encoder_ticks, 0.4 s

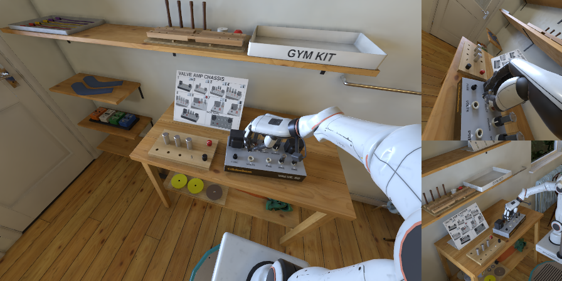R joints 3 -5 126 42 65 -128, 502 157 159, 16 18 -97, 31 92 22, 8, tips 22 51 176, 35 80 178, 8 80 178, -14 60 80, -31 59 72. Torso joints 434. Base. Head 19 47. Camera 16 182 680, 64 22 -73, 32 -95 0
2081,1988,3480,2530,2788,595,8,22,51,176,35,80,178,8,80,178,-14,60,80,-31,59,72,434,0,0,2048,2263,2585

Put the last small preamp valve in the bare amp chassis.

2164,2056,3385,2375,2886,621,0,26,84,162,31,64,171,8,64,170,-14,60,80,-31,59,72,434,0,0,2048,2262,2585
